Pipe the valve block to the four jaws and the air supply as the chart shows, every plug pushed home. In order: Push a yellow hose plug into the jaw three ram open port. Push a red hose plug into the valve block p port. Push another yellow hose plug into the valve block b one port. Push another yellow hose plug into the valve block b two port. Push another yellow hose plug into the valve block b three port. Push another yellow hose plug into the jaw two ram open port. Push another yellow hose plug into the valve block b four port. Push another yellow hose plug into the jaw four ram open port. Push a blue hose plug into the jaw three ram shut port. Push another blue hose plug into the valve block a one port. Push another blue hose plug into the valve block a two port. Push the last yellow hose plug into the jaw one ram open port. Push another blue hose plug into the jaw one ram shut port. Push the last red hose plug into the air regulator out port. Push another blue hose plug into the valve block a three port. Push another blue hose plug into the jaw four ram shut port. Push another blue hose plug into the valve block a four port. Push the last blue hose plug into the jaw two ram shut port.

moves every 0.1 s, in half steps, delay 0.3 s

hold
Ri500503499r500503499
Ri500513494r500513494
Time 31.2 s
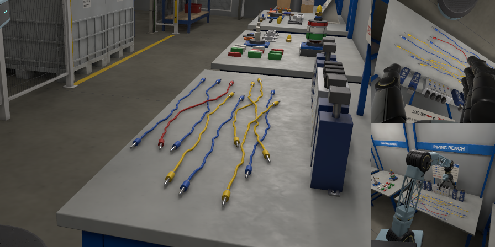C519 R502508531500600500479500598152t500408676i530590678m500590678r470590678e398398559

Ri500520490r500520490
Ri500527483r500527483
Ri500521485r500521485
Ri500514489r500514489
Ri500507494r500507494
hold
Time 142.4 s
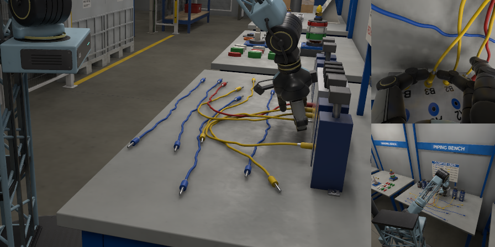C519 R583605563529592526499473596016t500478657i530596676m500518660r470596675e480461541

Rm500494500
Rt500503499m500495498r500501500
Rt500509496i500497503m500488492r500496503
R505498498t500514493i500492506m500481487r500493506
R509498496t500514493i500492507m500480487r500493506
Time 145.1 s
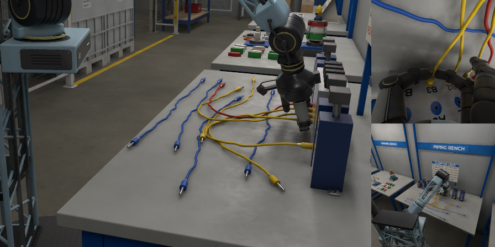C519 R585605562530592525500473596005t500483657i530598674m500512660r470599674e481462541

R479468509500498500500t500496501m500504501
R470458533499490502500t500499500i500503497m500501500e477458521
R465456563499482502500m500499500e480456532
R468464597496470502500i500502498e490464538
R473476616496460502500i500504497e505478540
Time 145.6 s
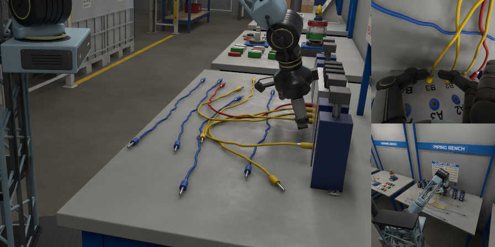C519 R582601563529592526499473596020t500477658i530623659m500521660r470624658e477457543

R482488625496454502500e519492543
R489494629495454502500i500502498e527500545
R493498630495456502500e532508548
R495502631495456502500
R498504630495454502500
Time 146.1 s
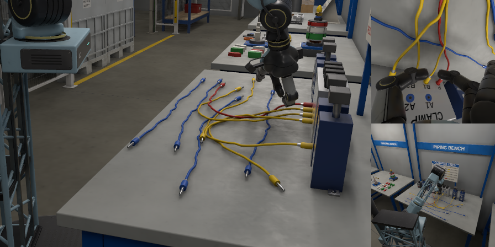C519 R574594591519593531468476592019t500477657i530625657m500520660r470624657e479451554

R498504630495454502500
R498504630496456500500
R499504631496456500500
R497504631496456500500
R499504632497456498500
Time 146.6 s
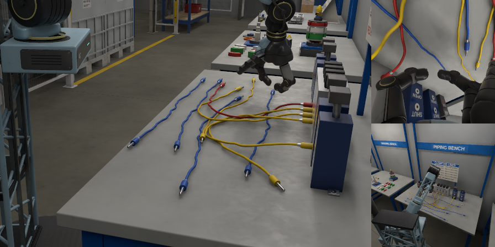C519 R573595626505595530433481572019t500477658i530625656m500520660r470624657e489456569

R498504630496456495500e537530576
R498504630496456495500e534532581
R497506631498456496500e533538583
R498508630498456496500e533546583
R497514627496456495500
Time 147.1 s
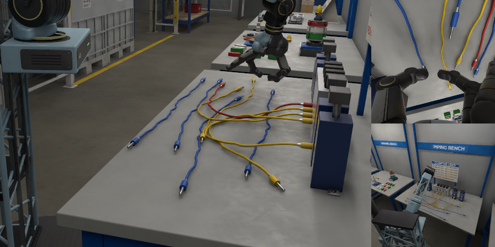C519 R572596660495596526409485539019t500477658i530625657m500520660r470624657e500464588

R496520624496458495500
R496526613498464496500
R496528592499472497500
R498524564500482496500
R499518543
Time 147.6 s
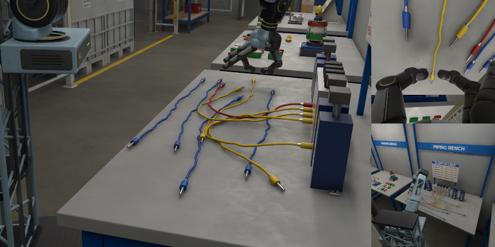C519 R571600694488597519401488500019t500477658i530625657m500520660r470624657e508479611

R500508521501498498500
R501502507
hold
hold
R499510493500498500500
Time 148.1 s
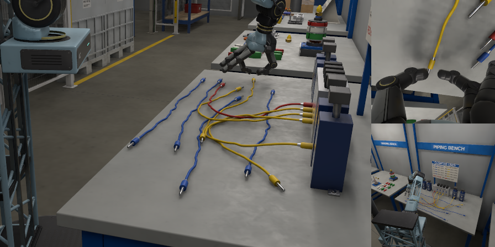C519 R570605707487598517401489488019t500477658i530625657m500520660r470624657e509485619

R501520487501496498500
R501526489
R500522496
R500520500
R500514500
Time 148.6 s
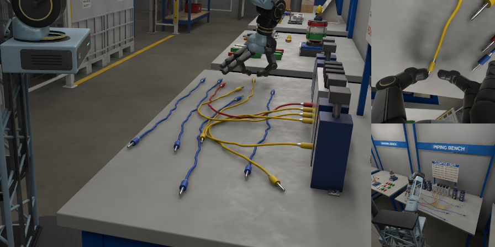C519 R570607706488598518401490487019t500477658i530625657m500520660r470624657e510486618

R500510500
R500506500
hold
hold
hold
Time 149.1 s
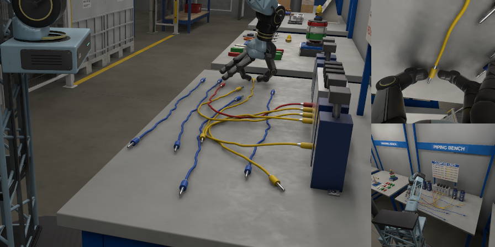C519 R570612706488598518401490487019t500477658i530625657m500520660r470624657e511488618

R498502496t500503500m500497500
R497502494t500505500m500495500
R498502495m500495500
Rt500504500m500495500
R501500498t500499500i500499501m500498499
Rt500502498i500495504m500492495r500496504
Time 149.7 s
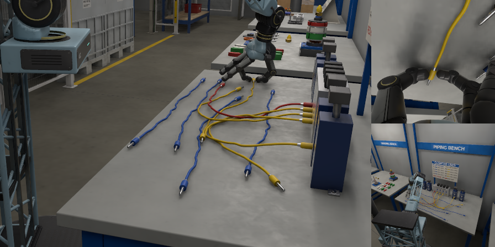C519 R570612705488598518401490487012t500481657i530625657m500516660r470624657e511488618

Rt500506496i500493506m500487492r500493506
Rt500508496i500493506m500487493r500493506
R500490500t500509496i500492506m500488495r500492506
R500478500t500508496i500492506m500490496r500492506
R500464500t500505498i500492506m500494498r500492506
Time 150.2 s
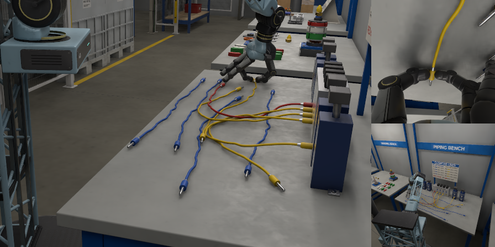C519 R570612705488598518401490487008t500482657i530619662m500513658r470618662e511488618

R500458500t500504498i500492505m500496498r500492505
R500462500i500492505r500492505
R500470500i500492505
R500482500t500504498i500492504m500494498r500494503
R500494500
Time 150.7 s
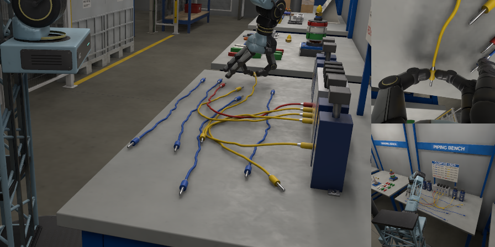C519 R570604705488598518401490487007t500482657i530607670m500513659r470606671e509483617

Rr500496502
Rt500505498i500496502r500496502
R501498498499502502500
R502494488499510502500
R507488476499522502500i500498501r500497501
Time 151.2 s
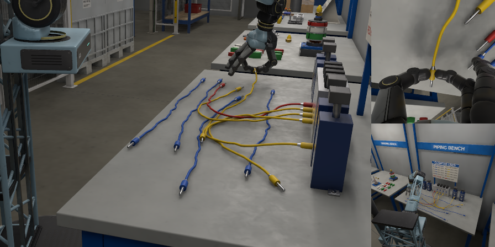C519 R570602705488598518401490487007t500483657i530598675m500513660r470599674e508482616

R509482464498536503500i500499500m500493496
R511482460499546506500t500505497m500491495
R513486457499554506500t500506496m500490494
R516486452499560506500t500507496m500488494
R517488450499560506500t500508495m500487493
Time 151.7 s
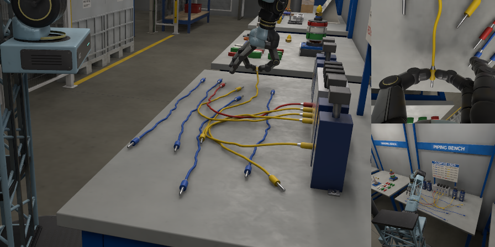C519 R572599698490598520402487512007t500483658i530594676m500513660r470595676e507477613

R520490449501560507500t500509495m500485492
R520494449501560507500
R521494450501560507500t500510495
R521498450502560505500
R521500450503560506500
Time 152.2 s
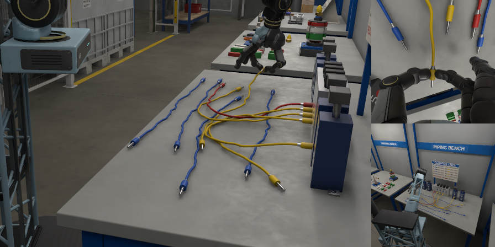C519 R577596685496597523424482562006t500483658i530595676m500513660r470595676e502469608

R520500449504560505500
R517500450504560505500
R512498450504558505500
R513498445505558503500
R509500431503556502500
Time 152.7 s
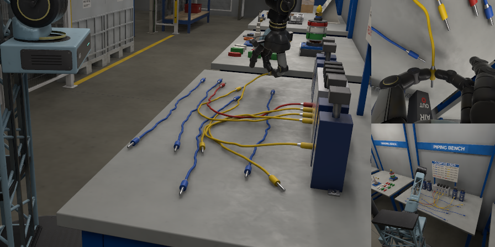C519 R583596672505596526471476593006t500483658i530595676m500513661r470595676e499463605

R506500416503548502500
R507504398502528501500
R510510386
R521524402t500508495m500487493r500499500
R535534430t500505497i500499501m500491496e524534465
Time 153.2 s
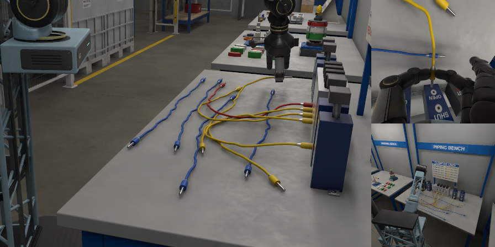C519 R586596652514596525514473595006t500483658i530595676m500513661r470595676e494456599

R538536462m500493496
R533526482i500499500
R518512492m500492496
R506504497i500501499
hold
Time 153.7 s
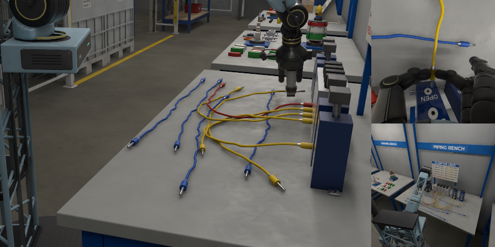C519 R594604636514596525514473595006t500483658i530594677m500513661r470594676e499464591

Ri500501500
hold
hold
R506498497502502501500
R512498491502504501500
R512498491
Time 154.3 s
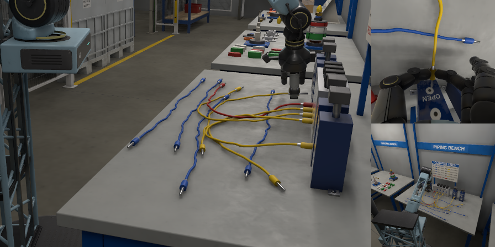C519 R595604635514596525514473595006t500483658i530595676m500513661r470594676e500464591

R510500494
R511500497
R511500497
R511496501
R511492504
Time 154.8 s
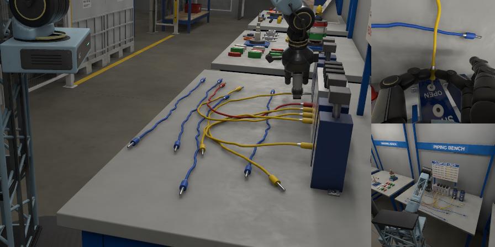C519 R598604634514596526516472595006t500483658i530595676m500513661r470594676e501466590

R512490502m500491495r500501500
R511492501500500500500t500507496m500490495
R509496500t500508495m500488494
R509496500t500510494m500487493
R509498500m500486492
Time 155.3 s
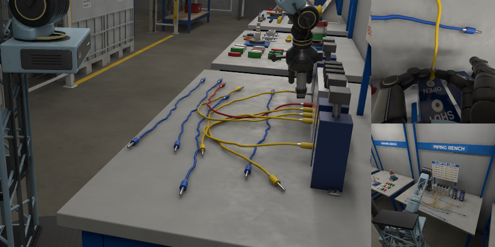C519 R600603634514596526516472595007t500482659i530595676m500513661r470595676e502468590

Rt500511493m500485491
hold
R504498500
hold
hold
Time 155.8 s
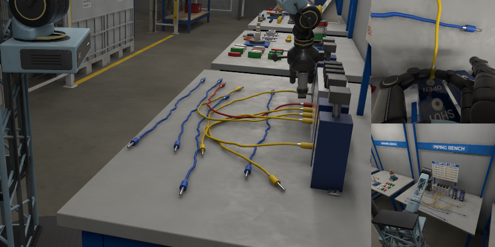C519 R601603633514596525517472595007t500482659i530595676m500513661r470595676e502468590

R502498504
R502498505
R503498506
R506498506
R507498504
R506498501
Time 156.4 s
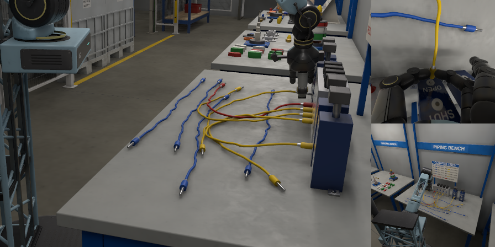C519 R601603634514596525517472595007t500482659i530595676m500513661r470595676e502468591

R505498498
R505498498
hold
Rm500486492
hold
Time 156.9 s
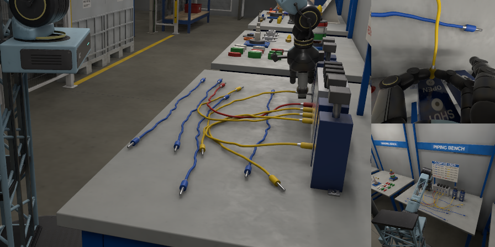C519 R601603634514596525517472595007t500482659i530595676m500512660r470595676e502468590

hold
R503496499t500516489i500501499m500480487r500501500
R500494500t500518488m500477485
R503494499t500519487m500476484r500499500
R505494498
R505496498i500499501
R507500499
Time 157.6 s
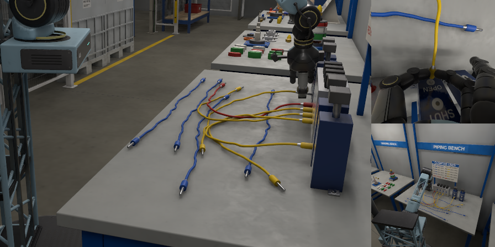C519 R601603633514596525517472595006t500482659i530595676m500512660r470596676e502468590

hold
hold
Rt500515491m500481489
R504500500501498498500t500505497m500493497
R499504502499494490500t500499500m500499500
R494508503497488480500m500501500
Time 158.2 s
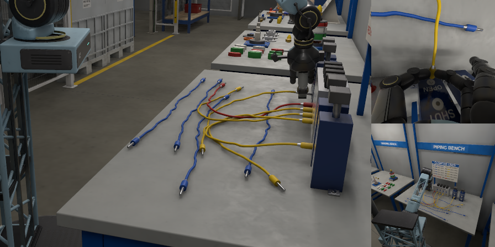C519 R601603633514596525517473595006t500482659i530594676m500512660r470594676e502468590

R488510505498484476500t500499500
R485512506498484476500t500499500m500502500
R491508504497490485500t500497500m500503500
Rt500494499i500510495m500507499r500510495
Ri500519490m500507499r500517491
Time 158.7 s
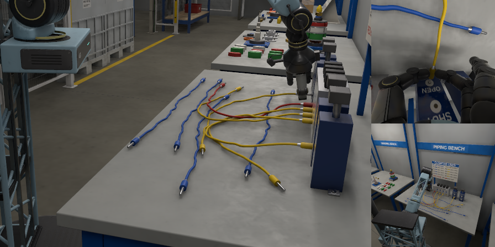C519 R600604634526593526504472596009t500481659i530594676m500514661r470594676e499464588

Rt500497499i500523486m500504499r500517490
Rt500501500m500501500r500516489
R497500501t500506500i500513489m500497500r500516488
R491502500t500507500i500508493m500495500
R488502500m500495500
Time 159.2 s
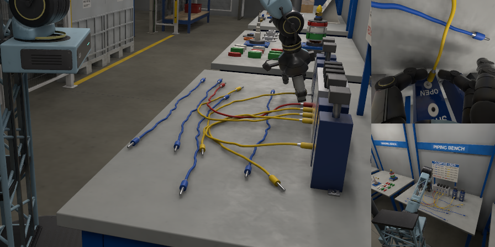C519 R599605634529592526500473596022t500476658i530615665m500521660r470611667e499463588

Rt500504500m500495500
R497500501t500503500m500495500
Rt500503500m500495500
Rt500500499m500498499
R502498501t500506495i500495504m500489493r500495504
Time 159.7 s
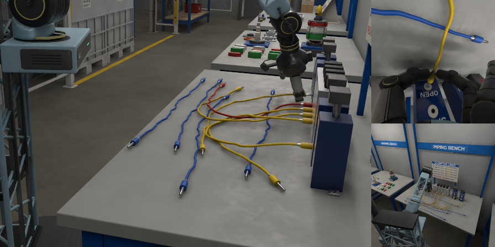C519 R598605635529592526500473596009t500482658i530624657m500515660r470625657e498463588

R504496500t500511492i500493506m500481487r500493506
R505496498t500516490i500492506m500476484r500493506
R505496498t500517490i500492506m500474483r500492506
R511498497t500517489i500492506r500492506
R514498496t500517489i500492505m500474483r500492506
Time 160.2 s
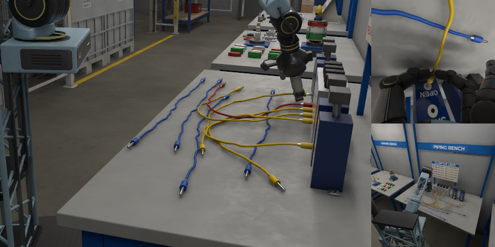C519 R598605635529592526500473596006t500483658i530619661m500513659r470620661e498463588

R516498495t500518489i500492505r500492505
R519496495i500492505m500473482r500492505
R525496493i500492505r500492505
R527496492i500492505r500492504
R533494491i500493504
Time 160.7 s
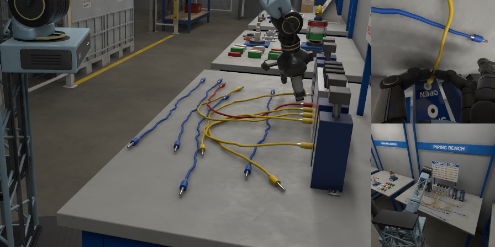C519 R598605635528592526500473596005t500484658i530607670m500513659r470608670e499464588

R538494489
R541494489500500496500r500495502
R544496488
R546496487
R546496487
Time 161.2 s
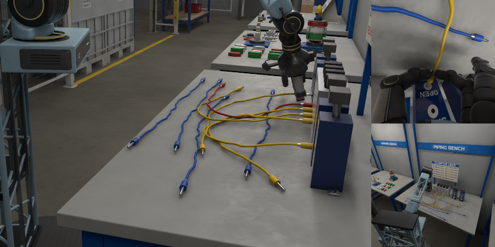C519 R599605635528592526500473596006t500484658i530597676m500513659r470598675e500465587

R532498493
hold
R515502497
R513502498
hold
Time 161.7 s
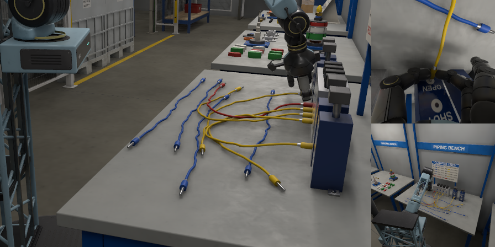C519 R603605633529592526501473596007t500483658i530597676m500514659r470594676e501466587

hold
R512502500t500511494m500482491
R507502499t500502499m500496499
R490502506t500499500m500499500
R472504509m500501500
R472506509t500499500
R486504504
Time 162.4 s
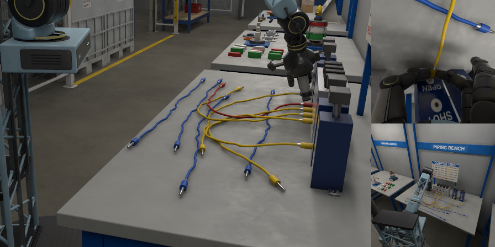C519 R603604633530592526500473596008t500482659i530597676m500514660r470594676e500465587

R497502501t500496500m500503500
Rt500495499i500513493m500504500r500514493
Rt500496499i500520488m500504500r500517491
Rt500499499i500520487r500517490
R501500498t500506500i500516487m500496501r500519486
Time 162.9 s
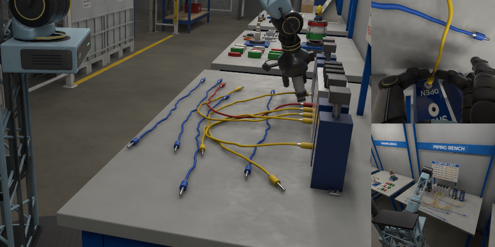C519 R599605634530592526500473596013t500479659i530597676m500516659r470595676e499463587

R503498499499500502500t500507500
Rm500495500
R502500501t500499500m500495500
R502500501m500498500
Rt500506496i500503497m500490494r500498502
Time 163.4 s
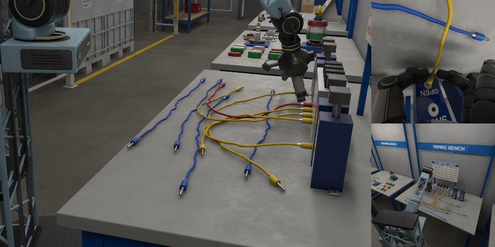C519 R599605634529592526500473596010t500482658i530620662m500515660r470622659e499463588

R505498498t500513493i500500499m500481488r500493506
R511498497t500518490i500496503m500474482
R515496494i500495504r500492506
R518496496i500496503r500492506
R521496496t500516491i500497502r500492506
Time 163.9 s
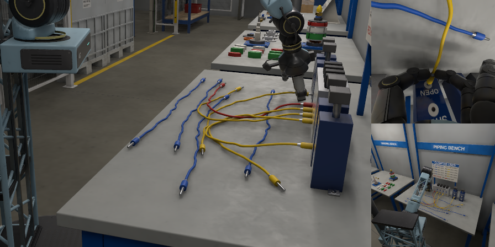C519 R600605634529592525500473596005t500483657i530616664m500511659r470620661e499464588

R524498495r500492505
R524498495500498500500i500498501r500492505
R521496496i500497502r500492505
R521496496i500496502r500492505
R524496495
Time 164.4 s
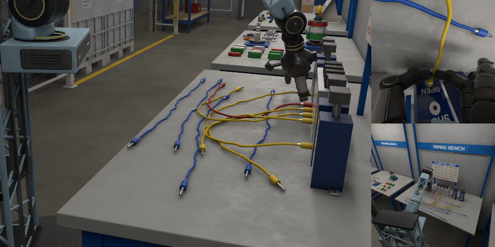C519 R602605633529592525500473596004t500484657i530609669m500511659r470608670e500466587

R526496494t500516491i500497502r500497501
Ri500495502m500474483
R523496497i500496502r500499500
R520496497r500497501
R517496498i500496502r500496502
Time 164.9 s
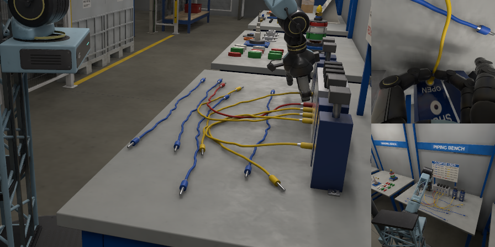C519 R603605633528592525500473596004t500484657i530605672m500512659r470599675e501466587

hold
R518496496
hold
hold
R508498498t500514492i500501499m500477485r500503498
